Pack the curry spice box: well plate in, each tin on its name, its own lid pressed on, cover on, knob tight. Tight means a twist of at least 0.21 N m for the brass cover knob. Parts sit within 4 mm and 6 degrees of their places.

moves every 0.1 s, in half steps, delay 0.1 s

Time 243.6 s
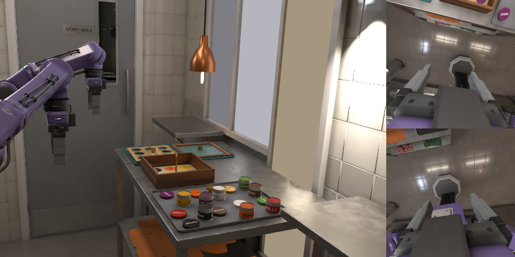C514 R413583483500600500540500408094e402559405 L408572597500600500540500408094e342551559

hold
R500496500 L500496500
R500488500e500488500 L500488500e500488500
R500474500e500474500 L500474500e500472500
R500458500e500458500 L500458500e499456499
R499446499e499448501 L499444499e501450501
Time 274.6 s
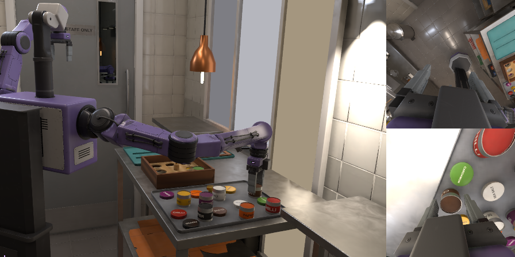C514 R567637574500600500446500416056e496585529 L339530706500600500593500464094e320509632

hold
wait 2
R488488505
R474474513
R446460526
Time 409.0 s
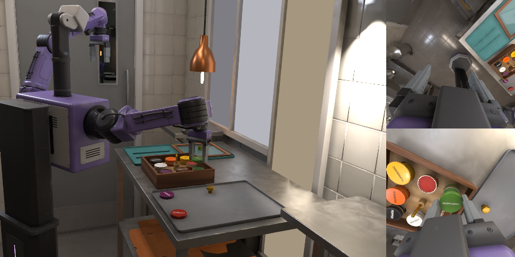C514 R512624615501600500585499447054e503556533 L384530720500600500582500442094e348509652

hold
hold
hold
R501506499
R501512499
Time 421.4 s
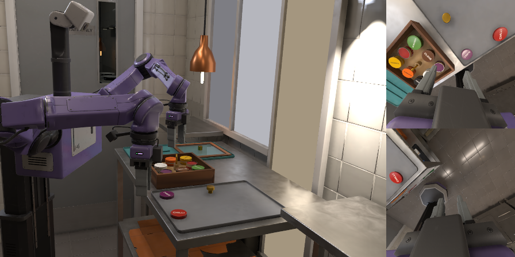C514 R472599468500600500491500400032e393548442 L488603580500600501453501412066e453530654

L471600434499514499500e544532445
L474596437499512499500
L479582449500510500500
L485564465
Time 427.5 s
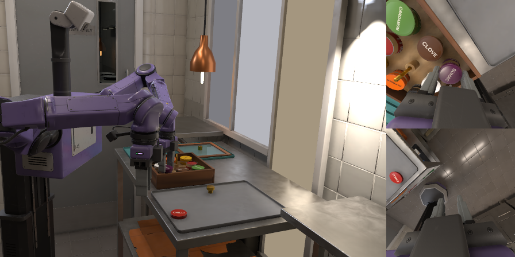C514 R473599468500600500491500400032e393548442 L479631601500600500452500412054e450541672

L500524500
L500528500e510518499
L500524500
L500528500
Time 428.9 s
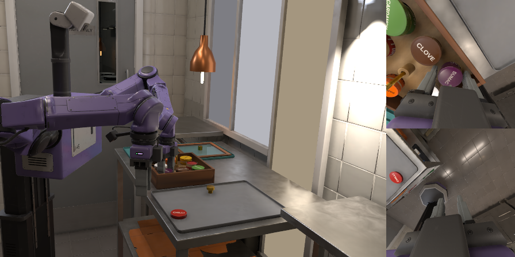C514 R473599468500600500491500400032e393548442 L479636601500600500453500412061e452543672

hold
hold
hold
L500482500
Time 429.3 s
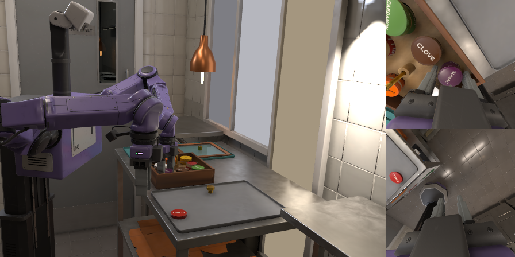C514 R472599468500600500491500400032e393548442 L479635601500600500453500412061e452543672

L500464497
L503440479500496500500
L508430455500490500500e501464467
L516440422500484500500e520460432
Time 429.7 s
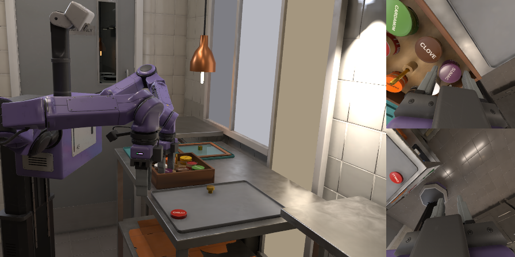C514 R473599468500600500491500400032e393548442 L479630601500600500453500412061e451541672

L522464392500480500500e537466403
L525490374500476500500e547476378
L525506368500476500505e546490371
L525514368499474499500e539500369
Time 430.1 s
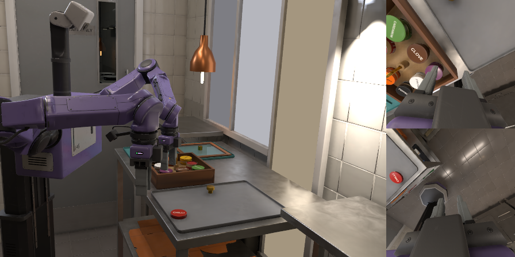C514 R473599468500600500491500400032e393548442 L483623582500600501465501406061e458534651

L525516368499476499500e532510370
L527516367499476499500e525520371
L527516367497476500500e518528372
L527518367497474500500e510536376
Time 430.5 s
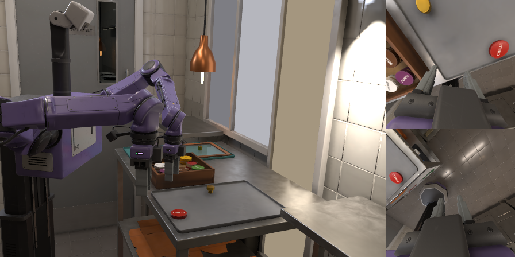C514 R472599468500600499491500400032e393548442 L487625562500600501477501403066e462535634

L526518370499474499500e503544377
L526518376499476499500
L524520388499480499500
L518522415499486499500
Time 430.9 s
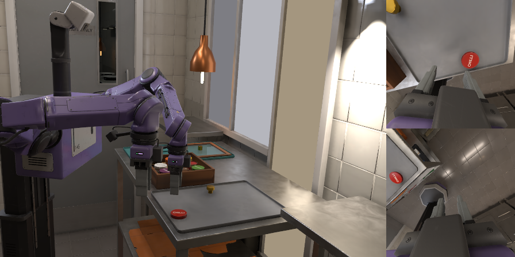C514 R473599468500600500491500400032e393548442 L492628540500600501492501400066e463543612

L512524441
L508520469
L505516488
hold
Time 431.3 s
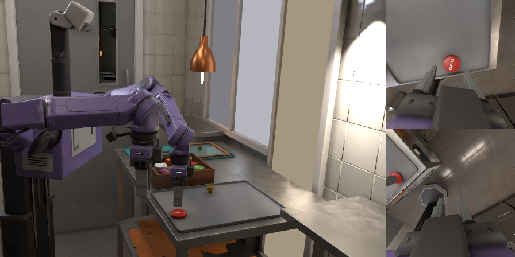C514 R473599468500600500491500400032e393548442 L494632527500600501498501400066e462550599

L501506501
hold
hold
hold
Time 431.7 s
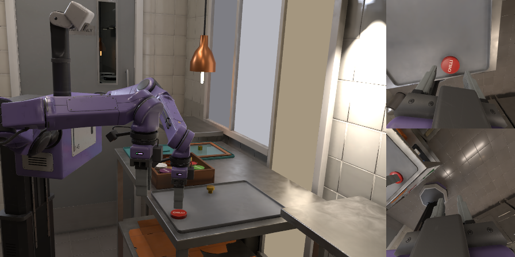C514 R472599468500600500491500400032e393548442 L494633527500600501498501400066e462551599

L501514501
L501530501
L500548503499500499500
L501552501e510528499
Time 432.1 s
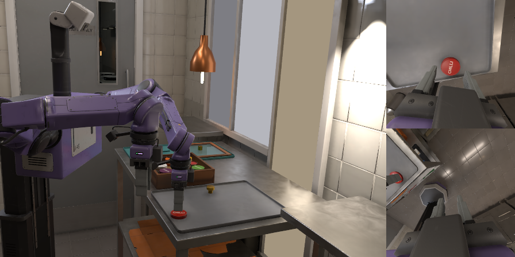C514 R472599468500600500491500400032e393548442 L495637527500600500498500400066e462553599

L501546501
L501534501499500501500
L500518500
hold
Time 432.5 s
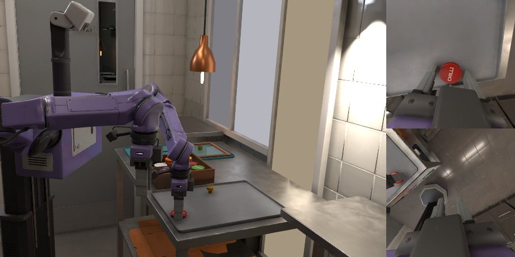C514 R473599468500600500491500400032e393548442 L495644527500600500498500400066e464557599

hold
L499500501500500500479
hold
hold
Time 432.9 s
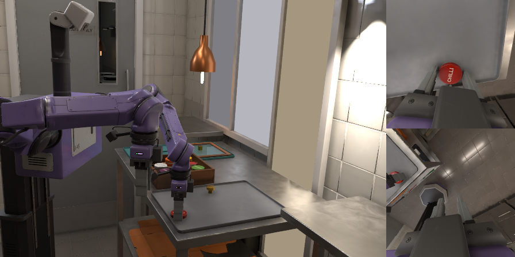C514 R472599468500600500491500400032e393548442 L495644527500600500498500400054e464557599

hold
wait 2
L502488511
L504476529
L508464560
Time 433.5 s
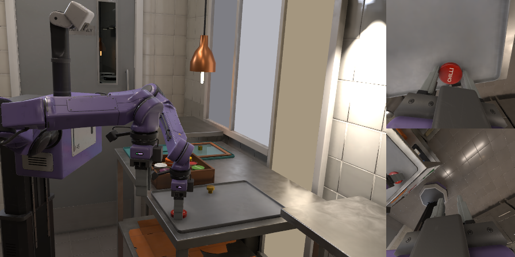C514 R473599468500600500491500400032e393548442 L495643528500600500498500400054e464556599

L509462586500504500500
L512460610e512444599
L512462623501506501500e509450610
L513464630501506501500e504456616
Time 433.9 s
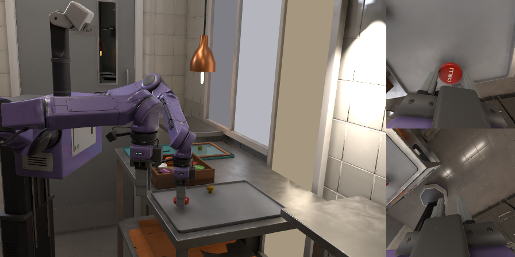C514 R472599468500600500491500400032e393548442 L497636546501600499496499400054e466545616

L513466630501508501500e496462616
L512468631501508501500e490468616
L513470633503508500500e483474614
L514472634503506500500e477480613
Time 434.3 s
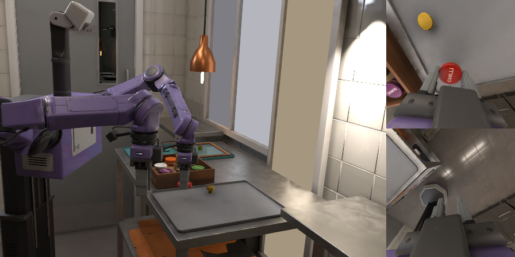C514 R473599468500600500491500400032e393548442 L499631565500600499492499400054e465540631

L514472634503506500500e470486612
L514472634501506501500e465494611
L513472633501508501500e459500608
L515474631e457506605
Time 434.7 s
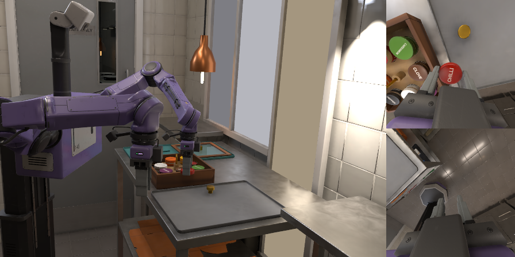C514 R473599468500600500491500400032e393548442 L501625591500600499488499401054e458537656

L514476634503506500500e453512601
L514478634503506500500
L514482634501508501500
L515486628501508501500
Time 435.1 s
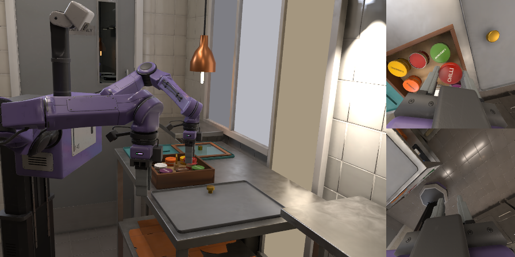C514 R473599468500600500491500400032e393548442 L503622610501600499484499401054e452539669

L513494617e455532569
L510508590503504500500e469532549
L508518560
L505522530
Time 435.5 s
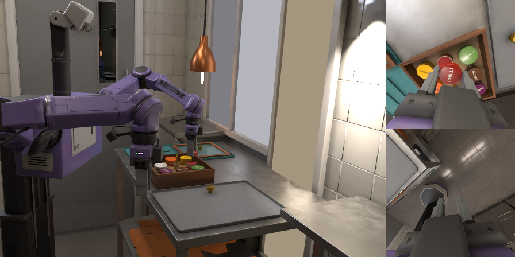C514 R472599468500600500491500400032e393548442 L505621629500600499481499402054e444544681

L502516511
L501510501
L500506500
hold
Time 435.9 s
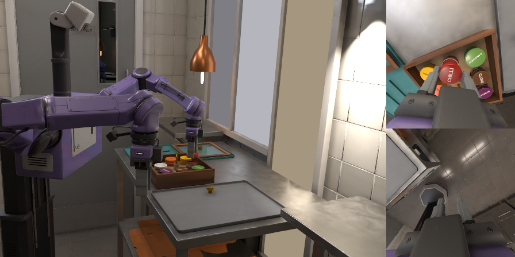C514 R473599468500600500491500400032e393548442 L506624631500600500481500402054e443546683

hold
hold
L499506501
L500512503
L498524504
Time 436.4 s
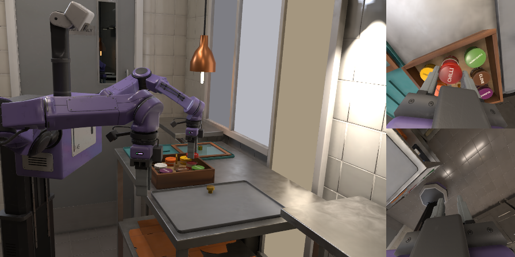C514 R473599468500600500491500400032e393548442 L506624631500600500481500402054e443546683

L500532503
L500534500
L500530500
L500526500
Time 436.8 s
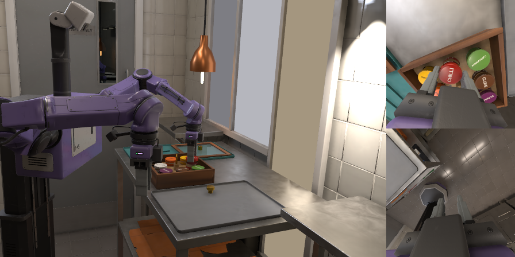C514 R472599468500600500491500400032e393548442 L506629632500600500481500402054e444547682

L500526500
L500526500
L500524500
L499524501e505514503
